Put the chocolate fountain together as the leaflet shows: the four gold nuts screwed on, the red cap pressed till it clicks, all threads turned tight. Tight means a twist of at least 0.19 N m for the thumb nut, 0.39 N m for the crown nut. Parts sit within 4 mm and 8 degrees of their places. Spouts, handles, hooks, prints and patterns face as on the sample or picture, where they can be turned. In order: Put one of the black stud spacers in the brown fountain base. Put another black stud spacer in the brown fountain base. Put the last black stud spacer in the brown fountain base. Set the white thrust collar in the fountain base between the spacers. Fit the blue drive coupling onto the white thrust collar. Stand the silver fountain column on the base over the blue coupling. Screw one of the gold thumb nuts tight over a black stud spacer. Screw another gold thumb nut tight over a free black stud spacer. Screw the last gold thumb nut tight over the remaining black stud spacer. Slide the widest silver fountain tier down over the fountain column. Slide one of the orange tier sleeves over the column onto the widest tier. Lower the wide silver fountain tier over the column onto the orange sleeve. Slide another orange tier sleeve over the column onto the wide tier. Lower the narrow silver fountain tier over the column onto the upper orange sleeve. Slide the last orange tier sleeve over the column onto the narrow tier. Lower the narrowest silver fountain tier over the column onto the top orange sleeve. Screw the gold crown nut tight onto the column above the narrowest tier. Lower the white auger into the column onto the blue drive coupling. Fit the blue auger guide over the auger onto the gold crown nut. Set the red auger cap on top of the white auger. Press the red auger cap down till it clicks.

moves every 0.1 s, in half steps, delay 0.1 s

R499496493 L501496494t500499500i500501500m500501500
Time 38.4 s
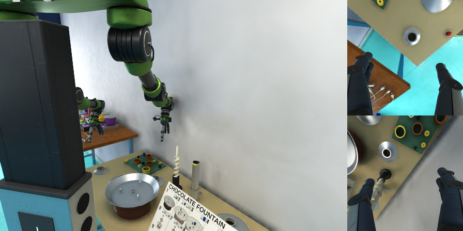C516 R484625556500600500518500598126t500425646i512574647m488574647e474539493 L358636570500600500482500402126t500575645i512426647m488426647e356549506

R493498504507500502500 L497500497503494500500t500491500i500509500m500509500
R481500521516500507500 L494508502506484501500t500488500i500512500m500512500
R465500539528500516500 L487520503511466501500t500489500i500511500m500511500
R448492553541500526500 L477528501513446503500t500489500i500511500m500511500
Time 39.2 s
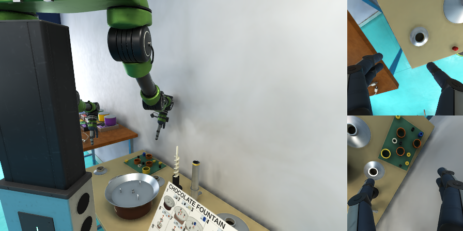C516 R473622569482594529521475594126t500425646i512574647m488574647e473549485 L353643571496600508524509403088t500553646i512448647m488448647e352553503

R476384522559506537500 L464528478512396498500t500489500i500511500m500511500
R486362511560506539500 L465526477509396498500t500489500i500511500m500511500
R494346502559506537500 L468522477505396493500t500489500i500512500m500512500
R503336495556504537500 L471520477501396492500t500488500i500512500m500512500
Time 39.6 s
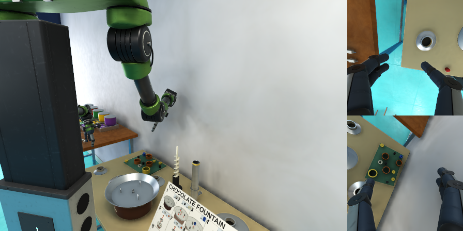C516 R469604573467575557532452582126t500425646i512574647m488574647e474561473 L347648568491599511572514432063t500541646i512460647m488460647e347561493

R508332488553504534500 L471518477498396488500t500488500i500512500m500512500
R513330481549502532500 L473516476496396485500t500488500i500513500m500513500
R516330479547502532500 L475514476496400485500t500494499i500505499m500505499
R520332474544500531500 L477512478495406484500t500483494i500514496m500514496
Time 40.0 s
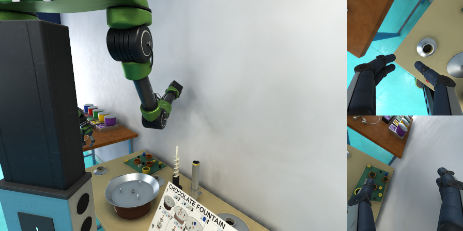C516 R470578572457550576543438565126t500425646i512574647m488574647e476566464 L342651565492600505598509481035t500527646i512474647m488474647e344567485

R523332471542496530500 L482508481496422485500t500495499i500504499m500504499
R526334469540494530500 L487506485497440487500t500486495i500511497m500511497
R529334466537494526500 L491504489498460491500t500505503i500497502m500497502
R529336463536492525500 L496502493499478496500i500497502m500497502
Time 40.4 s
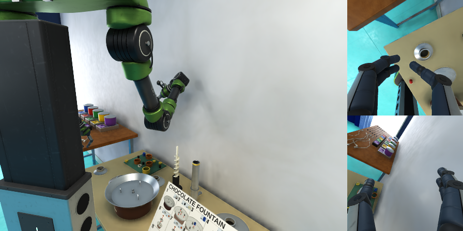C516 R472555569451528583552433553126t500425646i512574647m488574647e480567461 L340652562498600501598502519019t500518643i512481645m488481645e342570478

R528336459535492523500 Li500495502m500495502
R530338455533492522500
R529338450531492519500
R529338448530492514500
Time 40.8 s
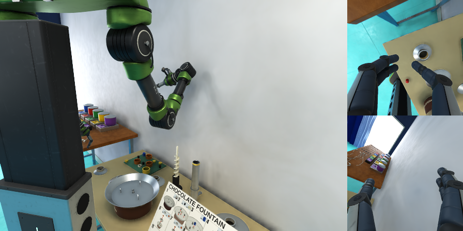C516 R477526563446503584559431541126t500425646i512574647m488574647e485565462 L339653562500600500596500528026t500522646i512479647m488479647e342571476

R528340443529492513500
R527340442526490510500
R526342437525490508500
R525342436525488505500
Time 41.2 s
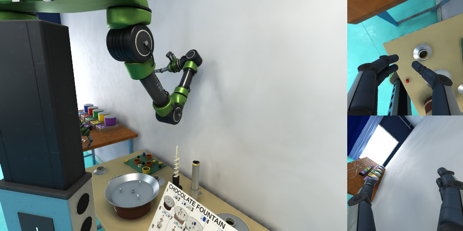C516 R482501554442488581562430534126t500425646i512574647m488574647e493560466 L339653562500600500596500528027t500523646i512479647m488479647e342571476

R527344434524490504500
R525342433523492502500
R524348431520494502500
R520358432516498500500
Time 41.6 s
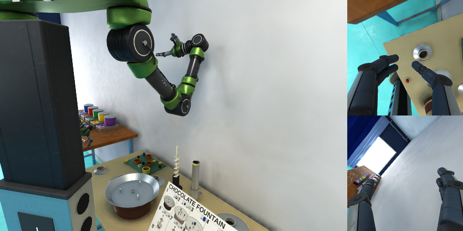C516 R486476545439477576562427528126t500425646i512574647m488574647e503551471 L339653562500600500596500528027t500523646i512479647m488479647e342571476

R513382440513502500500
R508408452511504501500
R505440468
R500466482
